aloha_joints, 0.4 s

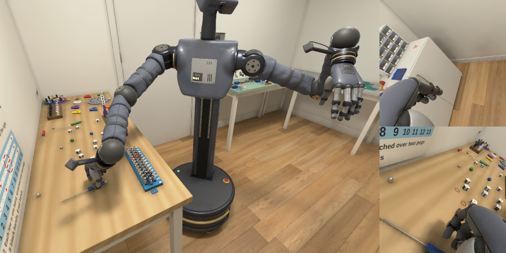R joints 66 13 -73 41 36 -108 148, 634 -291 20, 13 -14 -98, -52 -85 6, 12, tips 17 28 106, 18 66 108, 6 44 74, -10 40 66, -22 39 59. L joints -7 70 48 121 79 -99 16, 390 459 320, 0 0 -100, -100 0 0, 96, tips 15 12 123, 21 -106 124, 4 -106 125, -13 -107 122, -28 -104 102. Torso joints 657. Base. Camera 1032 163 530, -86 -21 -47, -25 97 3
[-0.128, 1.230, 0.835, 2.115, 1.379, -1.721, 0.283, 1.00, 0.015, 0.012, 0.123, 0.021, -0.106, 0.124, 0.004, -0.106, 0.125, -0.013, -0.107, 0.122, -0.028, -0.104, 0.102, 1.145, 0.235, -1.267, 0.715, 0.627, -1.892, 2.591, 0.13, 0.017, 0.028, 0.106, 0.018, 0.066, 0.108, 0.006, 0.044, 0.074, -0.010, 0.040, 0.066, -0.022, 0.039, 0.059, 0.657, 0.000, 0.000, 0.000]

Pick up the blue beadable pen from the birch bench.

[-0.128, 1.229, 0.835, 2.114, 1.379, -1.721, 0.282, 1.00, 0.015, 0.012, 0.123, 0.021, -0.106, 0.124, 0.004, -0.106, 0.125, -0.013, -0.107, 0.122, -0.028, -0.104, 0.102, 1.134, 0.179, -1.272, 0.592, 0.606, -1.828, 2.591, 0.13, 0.017, 0.028, 0.106, 0.018, 0.066, 0.108, 0.006, 0.044, 0.074, -0.010, 0.040, 0.066, -0.021, 0.039, 0.059, 0.657, 0.000, 0.000, 0.000]
